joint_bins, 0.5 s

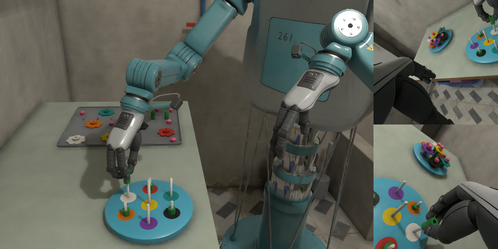R joints 41 16 -34 80 23 -67 14, 590 -145 872, 0 0 -100, 96 28 0, 7, tips 15 35 124, 23 57 125, 7 57 125. L joints 37 29 -47 139 17 -113 58, 388 132 991, 0 0 -100, -100 0 0, 96, tips 15 12 123, 21 -106 124, 4 -106 125. Torso joints 353. Base. Camera 931 357 1290, -65 -61 -44, -69 72 2

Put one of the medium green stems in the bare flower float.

123 124 126 110 124 149 124 0 128 128 128 128 128 128 128 128 128 128 128 128 128 128 128 128 255 128 128 128 128 128 128 128 128 128 128 128 128 128
